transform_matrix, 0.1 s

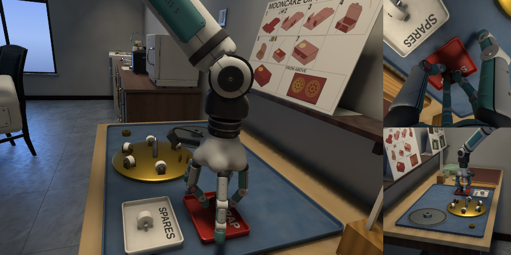R 452 -428 45, -1 0 -100, 94 -33 -1, 23, tips 0 -18 146, 89 -29 145, 11 15 147, -14 18 147, -89 -29 145. Camera 159 -697 342, 59 73 -34, 79 -61 7
matrix: 0.333 0.943 -0.006 0.452 0.943 -0.333 0.004 -0.428 0.002 -0.006 -1.000 0.045; gripper: 0.023; thumb: 0.000 -0.018 0.146; index: 0.089 -0.029 0.145; middle: 0.011 0.015 0.147; ring: -0.014 0.018 0.147; little: -0.089 -0.029 0.145

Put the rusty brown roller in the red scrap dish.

matrix: 0.333 0.943 -0.002 0.452 0.943 -0.333 0.001 -0.427 0.000 -0.002 -1.000 0.035; gripper: 0.009; thumb: 0.000 -0.014 0.144; middle: 0.006 0.013 0.145; ring: -0.006 0.012 0.143; little: -0.090 -0.029 0.145
